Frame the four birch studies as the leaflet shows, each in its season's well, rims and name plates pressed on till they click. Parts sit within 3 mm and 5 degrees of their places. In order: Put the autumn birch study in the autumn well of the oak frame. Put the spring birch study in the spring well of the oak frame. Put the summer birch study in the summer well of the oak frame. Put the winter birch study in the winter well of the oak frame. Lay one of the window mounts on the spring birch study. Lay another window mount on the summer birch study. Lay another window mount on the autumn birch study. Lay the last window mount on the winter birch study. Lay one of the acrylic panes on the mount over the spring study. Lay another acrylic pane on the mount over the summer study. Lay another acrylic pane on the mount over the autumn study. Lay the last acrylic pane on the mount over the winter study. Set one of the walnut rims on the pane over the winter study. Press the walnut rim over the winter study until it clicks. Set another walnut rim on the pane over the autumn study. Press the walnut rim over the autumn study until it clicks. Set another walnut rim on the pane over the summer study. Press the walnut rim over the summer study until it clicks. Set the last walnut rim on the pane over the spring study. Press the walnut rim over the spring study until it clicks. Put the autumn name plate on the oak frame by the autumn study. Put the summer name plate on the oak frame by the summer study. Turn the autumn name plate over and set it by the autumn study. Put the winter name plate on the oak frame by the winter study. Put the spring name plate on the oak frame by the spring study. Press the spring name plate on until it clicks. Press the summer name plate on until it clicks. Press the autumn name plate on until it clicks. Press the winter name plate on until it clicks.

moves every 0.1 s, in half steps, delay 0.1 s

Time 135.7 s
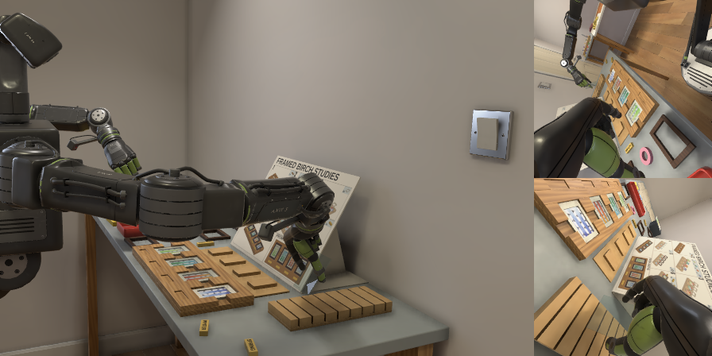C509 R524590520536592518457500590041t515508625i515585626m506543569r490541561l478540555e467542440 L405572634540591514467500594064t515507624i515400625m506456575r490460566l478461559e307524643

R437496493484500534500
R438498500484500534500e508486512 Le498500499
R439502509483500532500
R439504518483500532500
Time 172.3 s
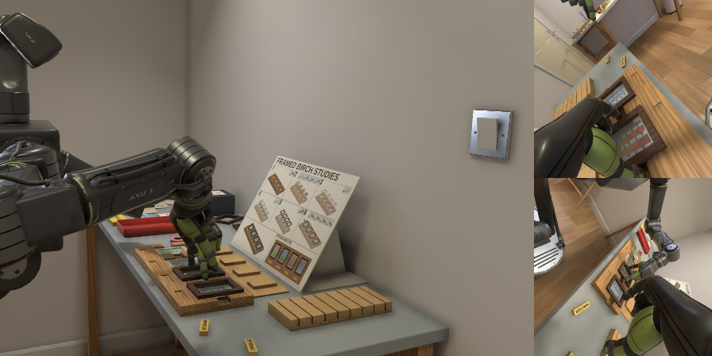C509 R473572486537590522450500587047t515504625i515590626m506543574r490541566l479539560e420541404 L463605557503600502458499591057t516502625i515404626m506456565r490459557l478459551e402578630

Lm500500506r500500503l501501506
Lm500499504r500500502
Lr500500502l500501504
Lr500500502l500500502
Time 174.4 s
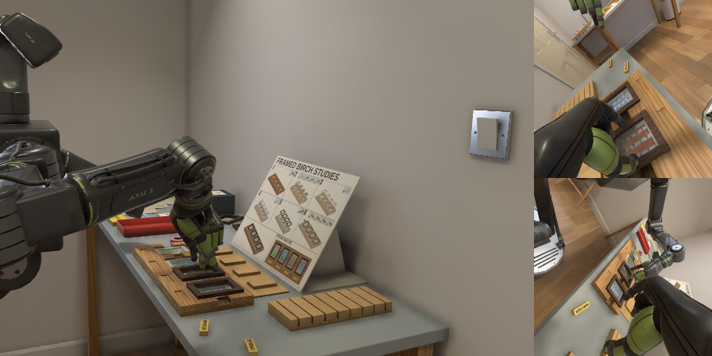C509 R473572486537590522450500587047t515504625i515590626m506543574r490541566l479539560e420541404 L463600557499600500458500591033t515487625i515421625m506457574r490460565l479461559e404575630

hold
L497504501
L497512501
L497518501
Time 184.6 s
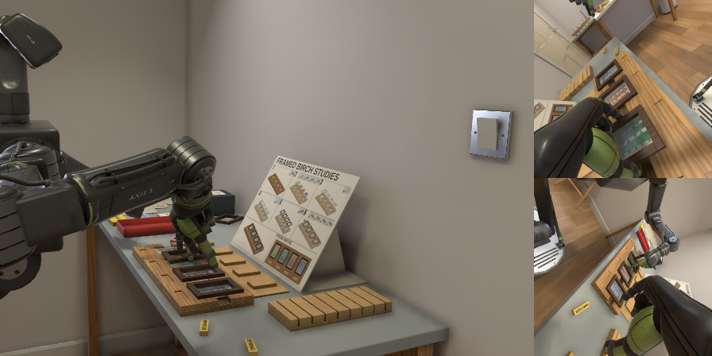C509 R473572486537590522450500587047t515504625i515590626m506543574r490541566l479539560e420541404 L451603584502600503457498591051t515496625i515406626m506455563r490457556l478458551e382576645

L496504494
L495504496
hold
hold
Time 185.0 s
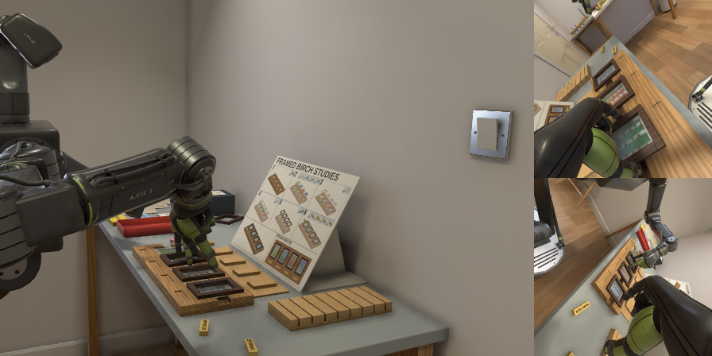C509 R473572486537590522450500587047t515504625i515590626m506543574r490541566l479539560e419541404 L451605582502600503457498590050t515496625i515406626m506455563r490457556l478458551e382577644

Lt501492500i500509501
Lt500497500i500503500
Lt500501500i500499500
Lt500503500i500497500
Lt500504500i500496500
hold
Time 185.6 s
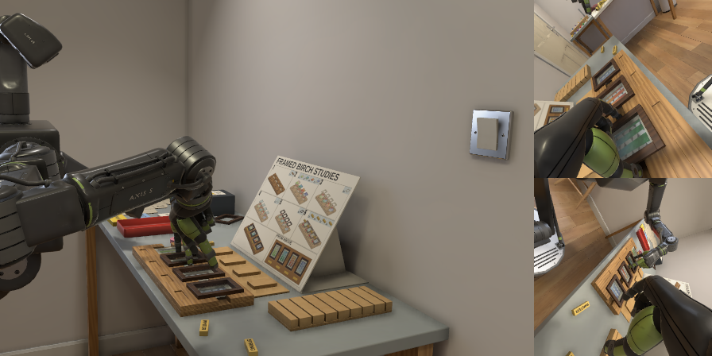C509 R473572486537590522450500587047t515504625i515590626m506543574r490541566l479539560e419541404 L451605582502600503457498590054t515499624i515403625m506455563r490457556l478458551e382577644

Lt500505500i500501500m500501505r500501502l501502502
Li500502500m500502507r500502506l500502505
Li500501500m500501509r500502504l501502505
Lm500500506r500503504l500501503
Lm500499504r500502504l500500502
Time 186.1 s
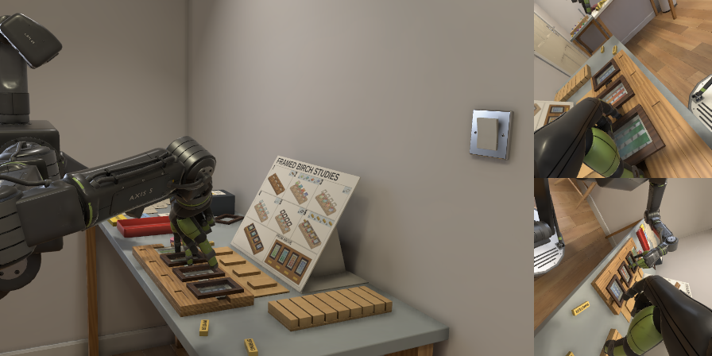C509 R473572486537590522450500587047t515504625i515590626m506543574r490541566l479539560e419541404 L450605582502600503457498590059t515504624i515403625m506457570r490459560l478461555e382577644

Ll500500502
hold
Lm500500501r500500502l501500502
L500500500497500501500r500499501
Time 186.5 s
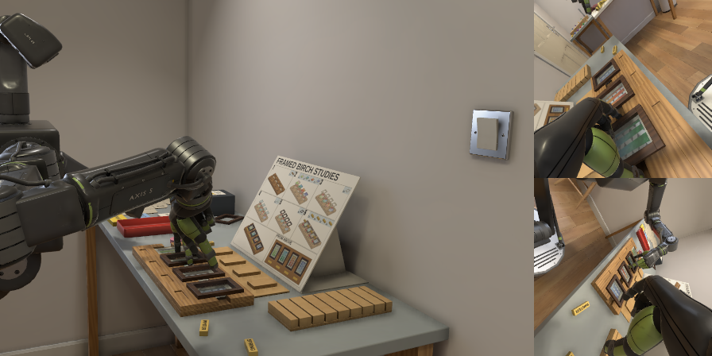C509 R473572486537590522450500587047t515504625i515590626m506543574r490541566l479539560e419541404 L451605582502600503457498590060t515504624i515403625m506456573r490461564l478461558e382577644

L500500500496498503500t500495500i500505500r500499502
Lr500499501l500500501
Lt500495500i500505500
Lt500498500i500501500
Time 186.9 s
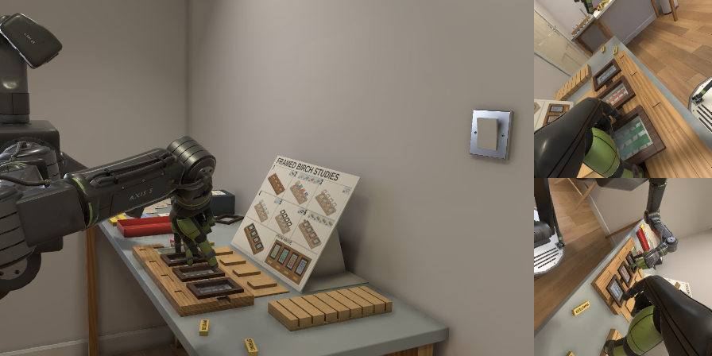C509 R473572486537590522450500587047t515504625i515590626m506543574r490541566l479539560e419541404 L451605582500600502457499590054t515500624i515406625m506456574r490460566l479461559e382577644

Lt500496501i500505501m500500499r500500499l500500499
Lt500492501i501509501m500500497r500500497l500500498
Lt500489501i501513501l501500497
L499496502498502499500m500500497r500500497
L499494502497504501500t501490500m500500497r500500497l501499497
Lm500500497r500500497
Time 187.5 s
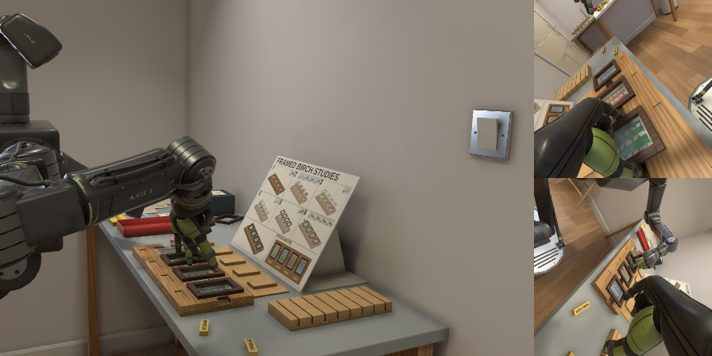C509 R473572486537590522450500587047t515504625i515590626m506543574r490541566l479539560e419541404 L451605582500600501457499590051t515498625i515408626m506456571r490460563l479461557e382577644

L499500502m500500497r500500497l500500498
L499502502m500500497r500500497l500500498
L497502501
Lm500500497r500499497l500499498
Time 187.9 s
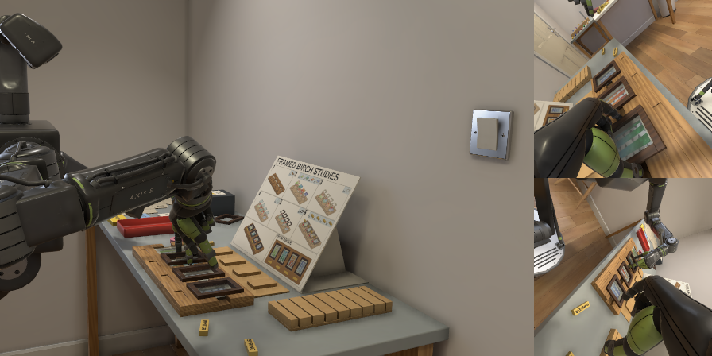C509 R473572486537590522450500587047t515504625i515590626m506543574r490541566l479539560e420541404 L451605582500600501458499591051t516498625i515408626m506456567r490460560l479460554e383577644

Lt499492501i500509501r500499499
Lt500497500i500503500m500500501r500500501l501500500
Lt500501500i500499500l500501501
Lt500503500i500497500
Lt500504500i500496500
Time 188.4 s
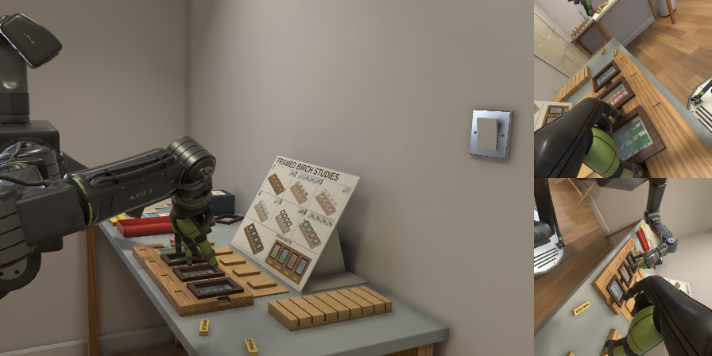C509 R473572486537590522450500587047t515504625i515590626m506543574r490541566l479539560e419541404 L451605582500600501458499591052t515499625i515406625m506456566r491460559l479460553e383577644

hold
Lt500503500m500500503r500500502l500500502
Lm500500505r500500504l500500503
Lm500500506
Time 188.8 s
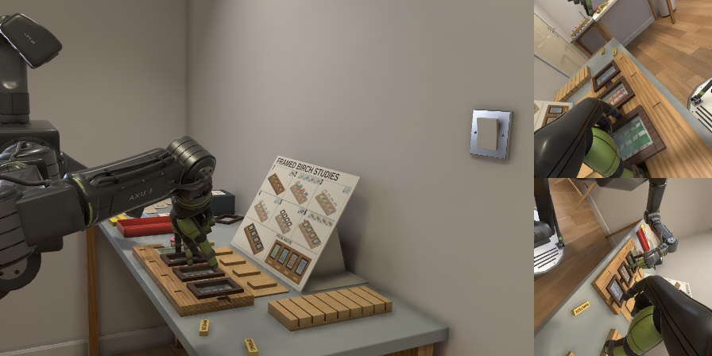C509 R473572486537590522450500587047t515504625i515590626m506543574r490541566l479539560e419541404 L451605582500600501458499591059t515503625i515403625m506456568r491460560l478461554e383577644

Lr500500504
Lm500500503l501500502
hold
Lr499500502
L499496502l500500502
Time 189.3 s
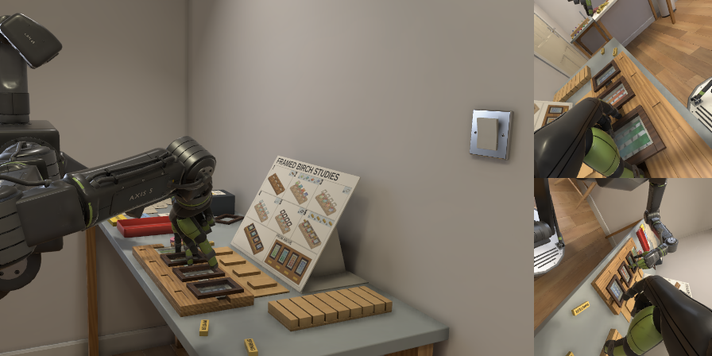C509 R473572486537590522450500587047t515504625i515590626m506543574r490541566l479539560e419541404 L451605582500600501458499591060t515504625i515402625m506456574r491460565l479461558e383577644

L499480502
L499466502
L499472502
L499486502
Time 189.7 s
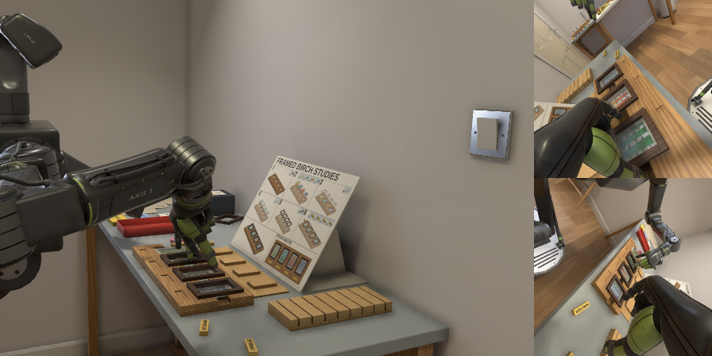C509 R473572486537590522450500587047t515504625i515590626m506543574r490541566l479539560e419541404 L451601582500600501458499591060t515504625i515402625m506456574r490460566l479461559e384576644

L499496502497500501500
hold
hold
Lt500495500i500506500
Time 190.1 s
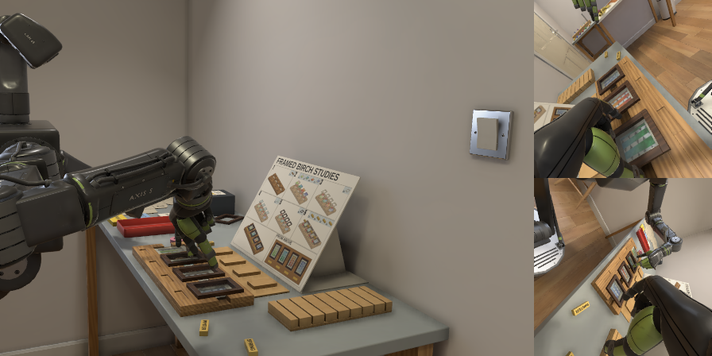C509 R473572486537590522450500587047t515504625i515590626m506543574r490541566l479539560e419541404 L451600582499600500458500591060t515504625i515402625m506456574r490460566l479461559e384575644

Lt500489500i500512500
Lt500489500i500512500
Lt499490500i500505500
Lt499497500i500504500
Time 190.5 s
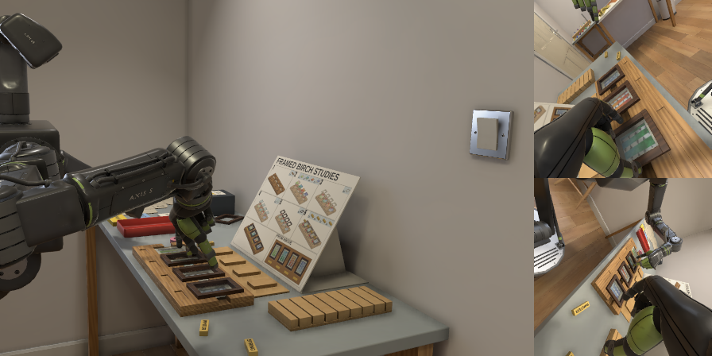C509 R473572486537590522450500587047t515504625i515590626m506543574r490541566l479539560e419541404 L451600582499600500458500591043t515494625i515414625m506456574r490460566l479461559e384575644

Lt500497500
Lt501496500i501507500r500500499
Lt501478497i502523497m500500497r500500497l500500498
Lt500495500i500506500m500500499r500500499l501500500
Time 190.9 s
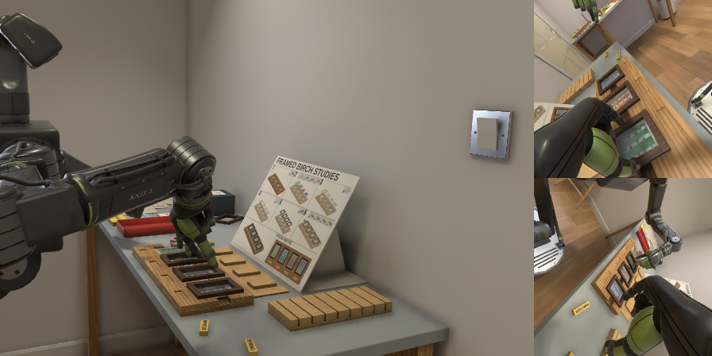C509 R473572486537590522450500587047t515504625i515590626m506543574r490541566l479539560e419541404 L451600582499600500458500591035t515488625i515420625m506456574r490460566l479461559e384575644

L499506502t500505500i500492500m500500501r500500501l500500501
L497516501i499486501
L497522501
L499522502
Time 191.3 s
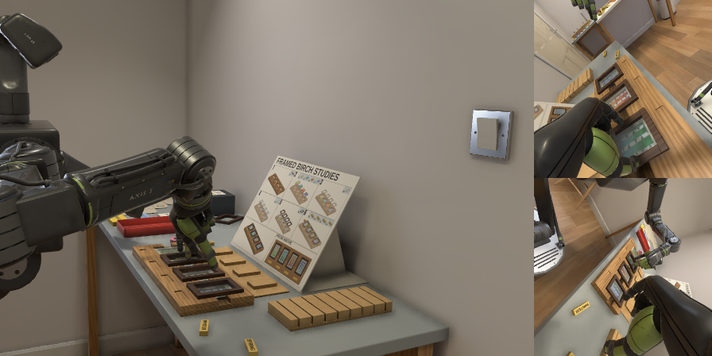C509 R473572486537590522450500587047t515504625i515590626m506543574r490541566l479539560e419541404 L451602582499600500458500591035t515488625i515419625m506456574r490460566l478461560e384576644

L499524502i500498500
L498528504502500501500
Li499497500
L497528505t499500500i499496501
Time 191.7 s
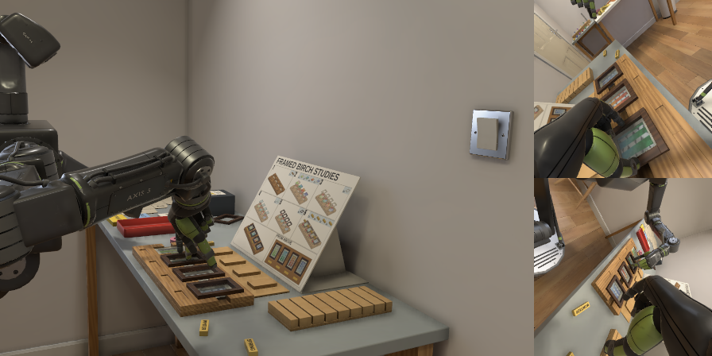C509 R473572486538590522450500587047t515504625i515590626m506543574r490541566l479539560e419541404 L451603582500600500458500591036t515489624i515420625m506456574r490460566l478461560e383576644

hold
Li499495501
Lt500505500i500490500
L498518504t499519500i500475499
L498504504t500524499i501471497
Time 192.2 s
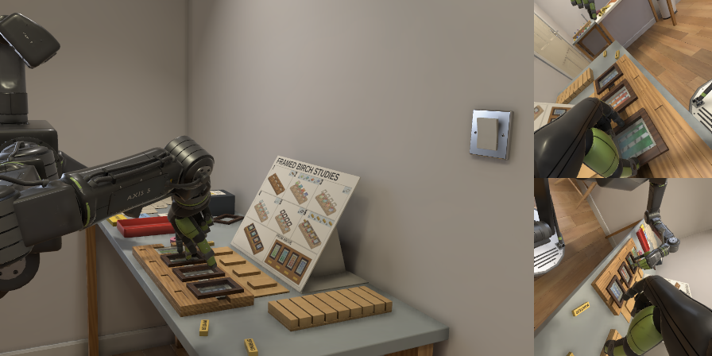C509 R473572486538590522450500587047t515504625i515590626m506543574r490541566l479539560e420541404 L451603582501600499458501591036t515489624i515420625m506456574r490460566l478461560e383577644

L500486500t500517499i501470495
L501462498501500498500t501502500i501496499
L498458499i499505502
L497466501t500496501i499506502
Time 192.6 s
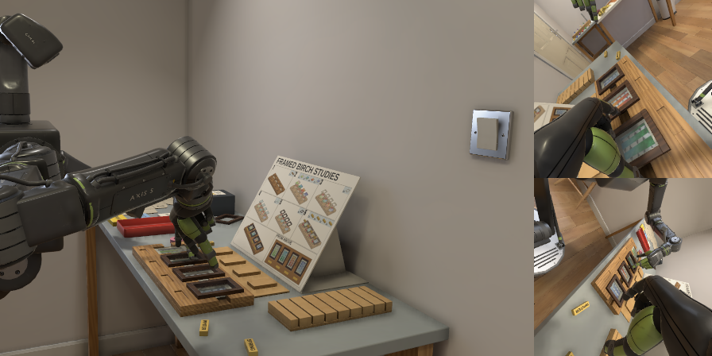C509 R473572486537590522450500587047t515504625i515590626m506543574r490541566l479539560e420541404 L451599582500600500458500591071t515511623i516393623m506456574r490460566l478461560e384575644

L497482501
Li500502501
L499498502
hold
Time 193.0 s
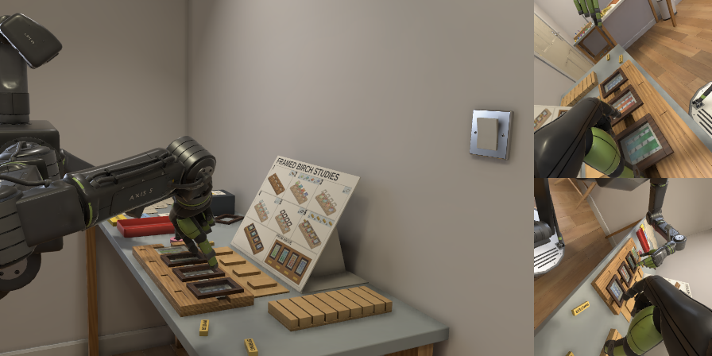C509 R473572486537590522450500587047t515504625i515590626m506543574r490541566l479539560e420541404 L451595582500600500458500591064t515507625i515400625m506456574r490460566l478461560e385573645

B500501500
B500509501
B500522501
B500537502
B501549502
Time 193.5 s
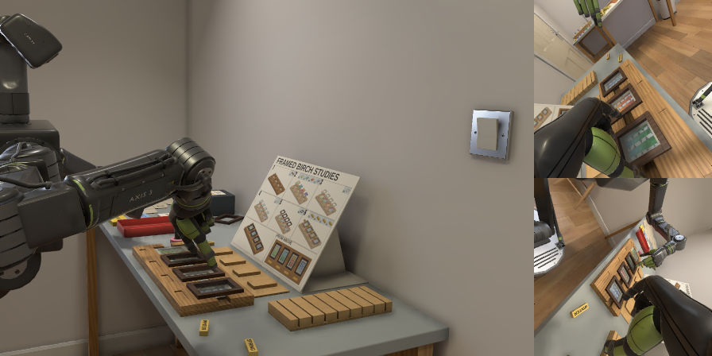C509 R472573489537590522450499587047t515504625i515590626m506543574r490541566l479539560e418541408 L450595585500600501458499591064t515507625i515400625m506456574r490460566l478461560e383573649

B501555503
B501556503
B500550503
B500539502
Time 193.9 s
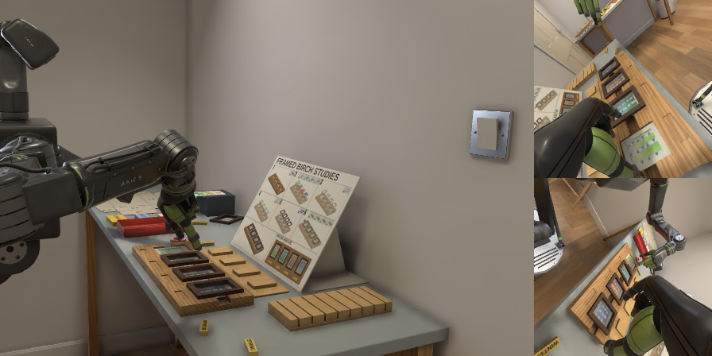C509 R462572513537590522449500586047t515504625i515590626m506543574r490541566l479539560e410541430 L439595609500600500457500590064t515507625i515400625m506456574r490460566l478461560e373573670

L502496492501500498500 B500526501
B500511500
hold
hold
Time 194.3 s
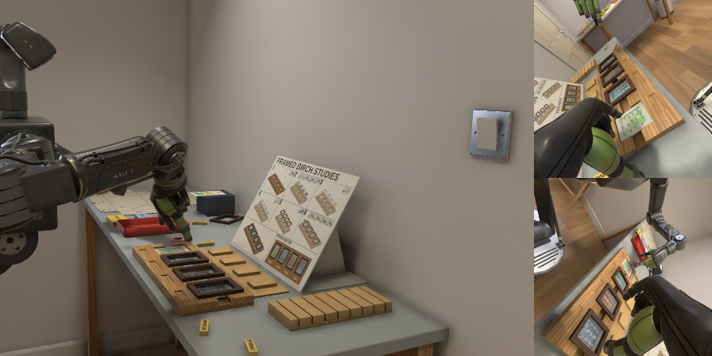C509 R457572525537590522449500586047t515504625i515590626m506543574r490541566l479539560e405541441 L433595620501600499457501590064t515507625i515400625m506456574r490460566l478461560e367573681

L503498512501498498500 B500501500
L503498535501494498500
L507500554501490498500
L512500563502486496500
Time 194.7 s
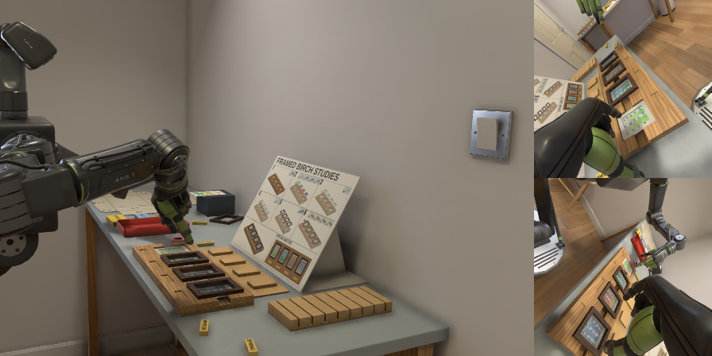C509 R458572523537590522449499586047t515504625i515590626m506543574r490541566l479539560e405541441 L435595622502600501455500589064t515507625i515400625m506456574r490460566l478461560e366573682

L519498571503484495500
L522498584505482494500
L524500594505480494500
L526500597505480494500
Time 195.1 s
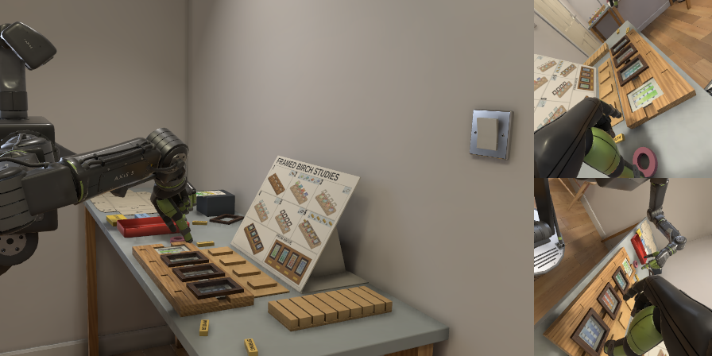C509 R457572524537590522449500586047t515504625i515590626m506543574r490541566l479539560e405541441 L439595638505600503445500583064t515507625i515400625m506456574r490460566l478461560e360571685

L528502598505480494500
L532502595505480494500
L534502594505480494500
L537502593507480495500
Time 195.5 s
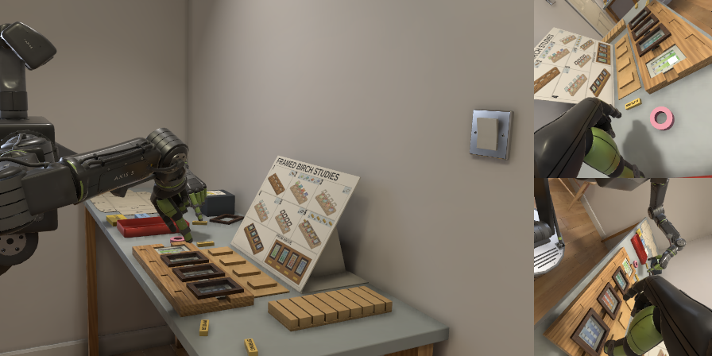C509 R457572524537590522449500586047t515504625i515590626m506543574r490541566l479539560e405541441 L446596659509599507433501574064t515507625i515400625m506456574r490460566l478461560e357569687

L538504592507480495500
L541504591508480493500
L539504590508480493500
L539504590505480494500
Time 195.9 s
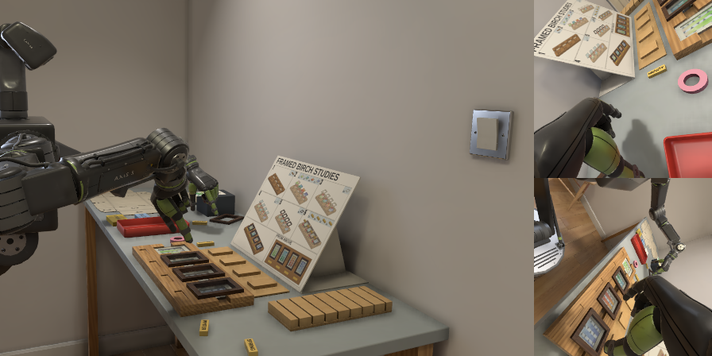C509 R457572524537590522449500586047t515504625i515590626m506543574r490541566l479539560e405541441 L456597680511599513422500563064t515507625i515400625m506456574r490460566l478461560e361567687

L538508587505482494500
L538510583507484495500
L532512571506488496500
L528512558504492497500
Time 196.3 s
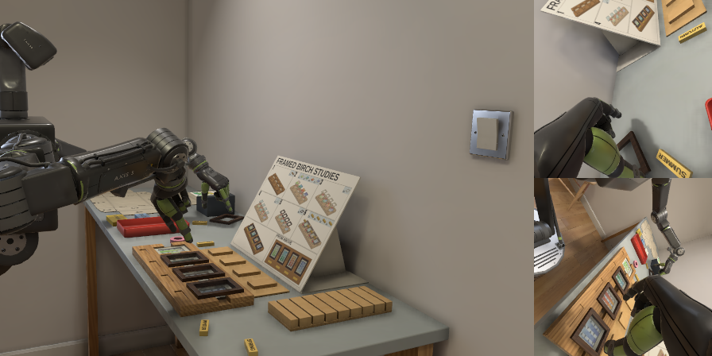C509 R457572524537590522449500586047t515504625i515590626m506543574r490541566l479539560e405541441 L465599699513597518414501552064t515507625i515400625m506456574r490460566l478461560e369565684

L519514543
L512510530501498498500
L506504516
hold
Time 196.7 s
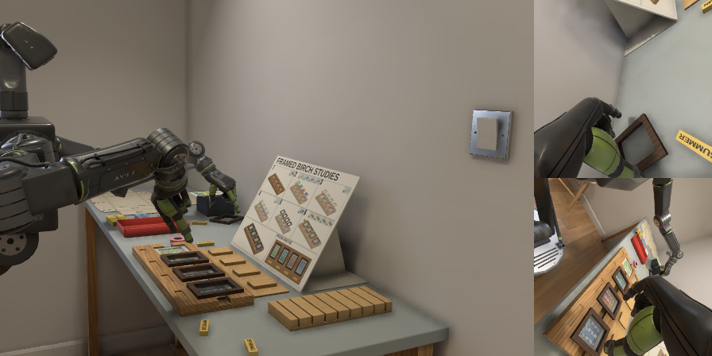C509 R457572524537590522449500586047t515504625i515590626m506543574r490541566l479539560e405541441 L470602709513597520413502548064t515507625i515400625m506456574r490460566l478461560e377561681

hold
hold
L497508501
L497518505
L497524505
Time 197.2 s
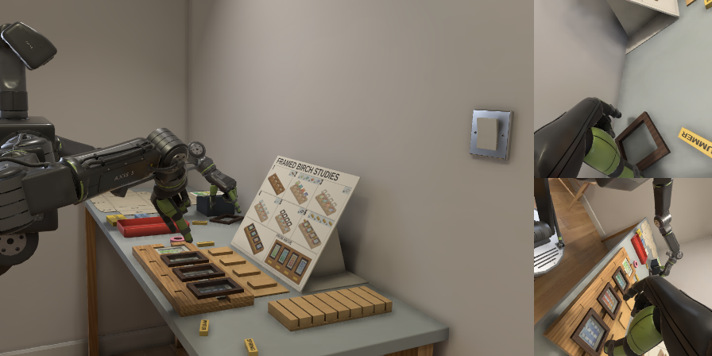C509 R457572524537590522449500586047t515504625i515590626m506543574r490541566l479539560e405541441 L470603710513597520412502548064t515507625i515400625m506456574r490460566l478461560e378561681

L498526504
L497524501
L496520500
L498510499
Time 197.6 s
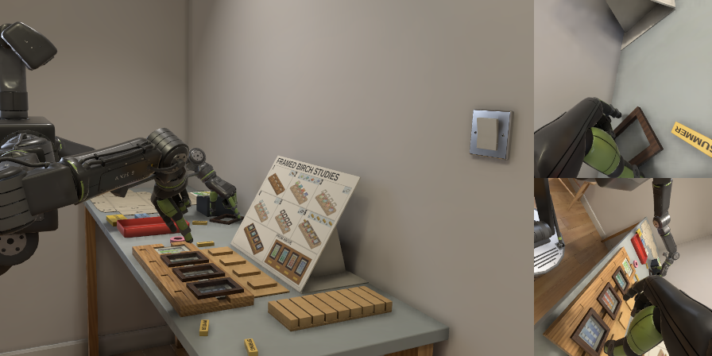C509 R457572524537590522449500586047t515504625i515590626m506543574r490541566l479539560e405541441 L470609711513597520413502548064t515507625i515400625m506456574r490460566l478461560e379563679

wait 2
Lt500495500i500505500
Lt500496501i500505501
Lt500494501i500505501m500500498r500500498l501500499
L497498501t500497500i500503500m499500500r501500500l501500500
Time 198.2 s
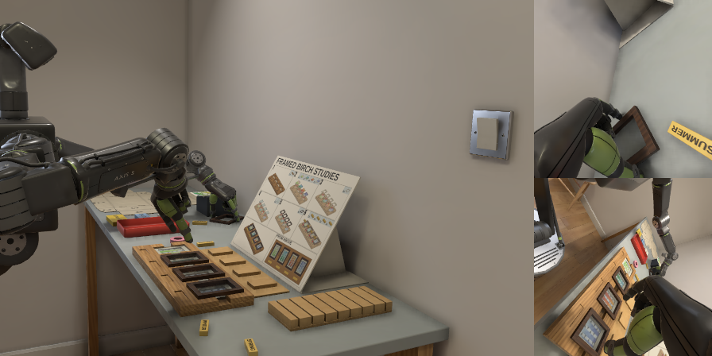C509 R457572524537590522449500586047t515504625i515590626m506543574r490541566l479539560e405541441 L470610710513597520412502548058t515503625i515404626m506456574r490460566l478461560e379564679

Lt500494499i500502499m500501500
Lt500500499m500500501r500500501
Lt500502500
Lt500499501i500505501m500500498r500500498l500500499
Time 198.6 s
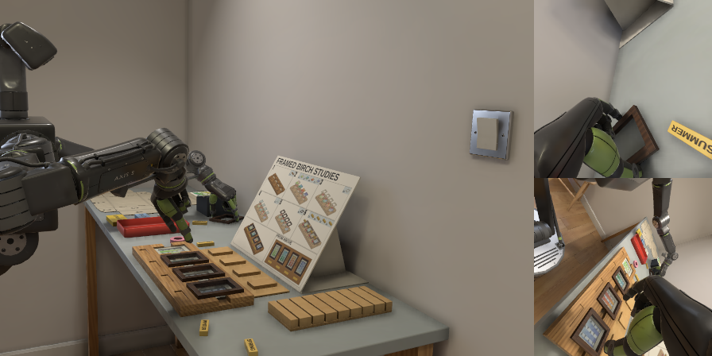C509 R457572524537590522449500586047t515504625i515590626m506543574r490541566l479539560e405541441 L470610711513597520412502548053t515499625i515406625m506457574r491460566l479461560e379564679

Lt500488501i500513501m500500497r500500497l500500497
Lt501487500m500500497
Lm500500497r500500497l501500497
Li501511500m500500497r500500497
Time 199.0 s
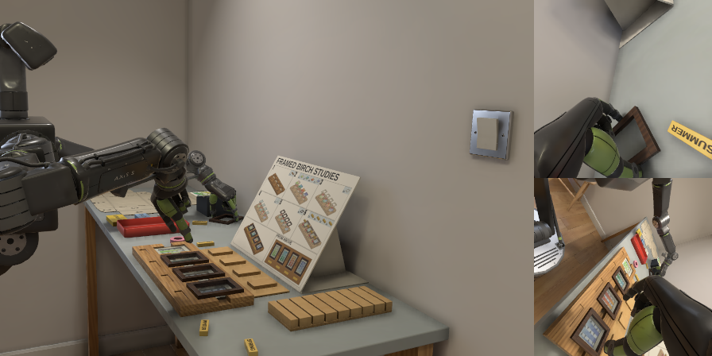C509 R457572524537590522449500586047t515504625i515590626m506543574r490541566l479539560e405541441 L470610711513597520412502548051t515499625i515409626m506456572r490460564l479461557e379564679

Lt500489501m500500497r500500497l501499498
Lm500500497r500500497l500500498
hold
L498494499m500500497r500499497l500500498
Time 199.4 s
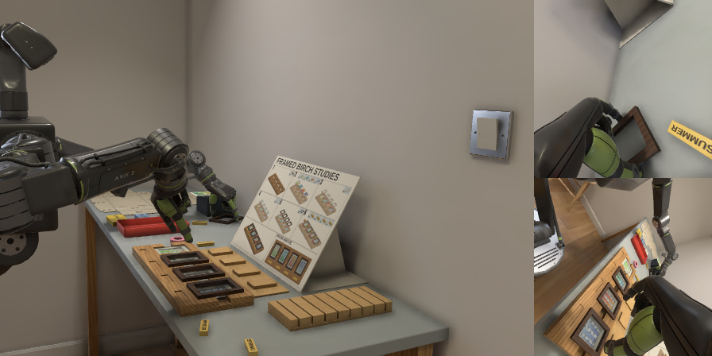C509 R457572524537590522449500586047t515504625i515590626m506543574r490541566l479539560e405541441 L470610711513597520412502548052t515499625i515409625m506456568r490460560l479460555e379564679

L498482499
L496468498t500488500m500500497l500499498
L489462481501504498500m500499498r499499498
L478464458503510499500e457506526
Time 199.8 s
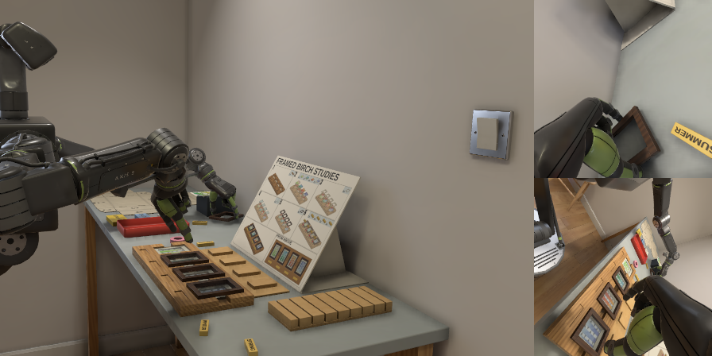C509 R457572524537590522449500586047t515504625i515590626m506543574r490541566l479539560e405541441 L470607710514597520412502548052t515499625i515409625m506456565r491459558l479460552e378563680

L468474433502514501500
L459484416500516500500m500499499r500498499l500499499
L455488405500518500500
L454486402500520500500
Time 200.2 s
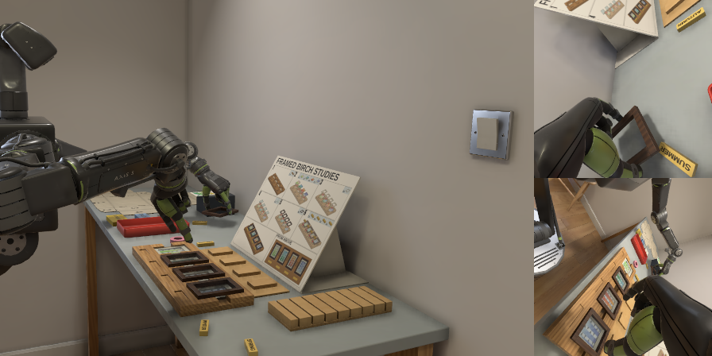C509 R457572524537590522449500586047t515504625i515590626m506543574r490541566l479539560e405541441 L464601697516597520417502556052t515499624i515409625m506455563r490458556l478459551e366566685

L456486403500520500500
L456486403502520501500
L456486403502518501500
L457488401500518500500
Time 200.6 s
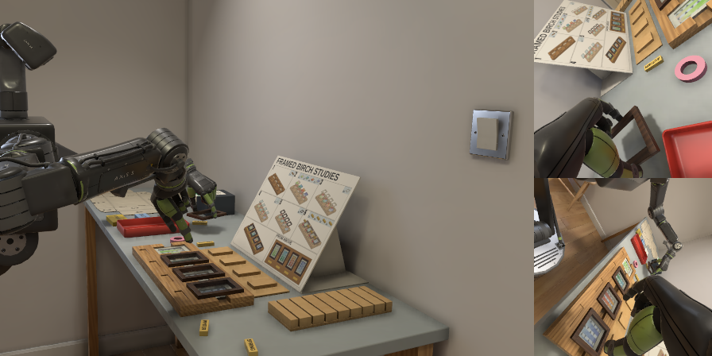C509 R457572524537590522449500586047t515504625i515590626m506543574r490541566l479539560e405541441 L453599676519596520427500568052t515499624i515409625m506455563r490457556l478458551e356569688

L462490399499520502500
L470494397499520502500
L477498396500520500500
L482502394500518500500
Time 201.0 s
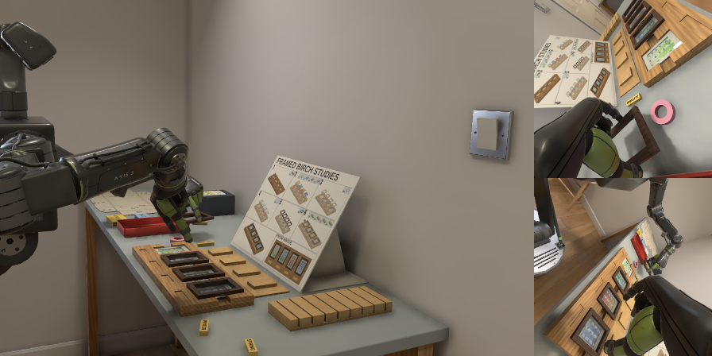C509 R457572524537590522449500586047t515504625i515590626m506543574r490541566l479539560e405541441 L445597654521596518437499578052t515499624i515409625m506455563r490457556l478458551e353571687

L487502394500518500500
L489504395500518500500
L490504397500518500500
L491504400500518500500
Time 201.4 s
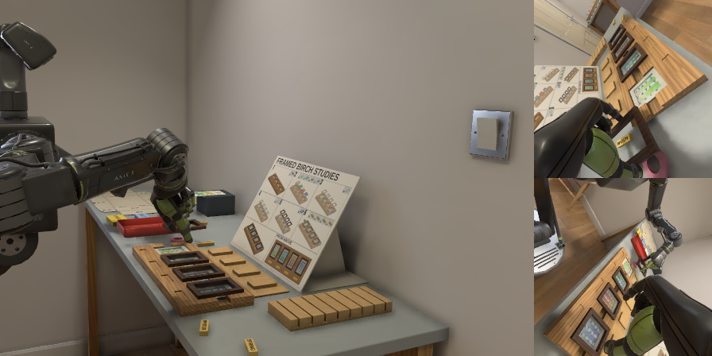C509 R457572524537590522449500586047t515504625i515590626m506543574r490541566l479539560e405541441 L441598630523596515448499585052t515499624i515409625m506455563r490457556l478458551e360575683

L490506415500514500500
L491512431498510499500
L490518451497506501500
L490518471
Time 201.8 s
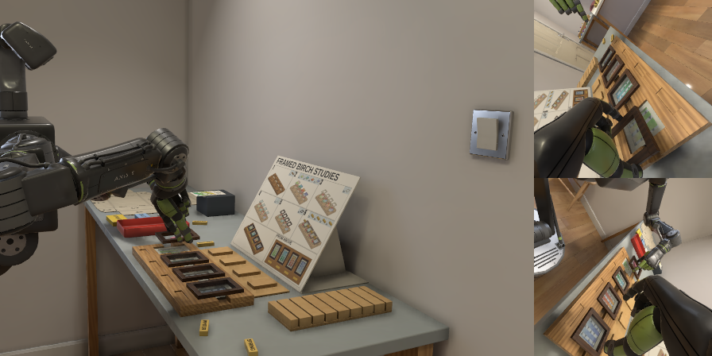C509 R457572524537590522449500586047t515504625i515590626m506543574r490541566l479539560e405541441 L440600611525596513458499591052t515499624i515409625m506455563r490457556l478458551e369579677

L493512488
hold
hold
hold
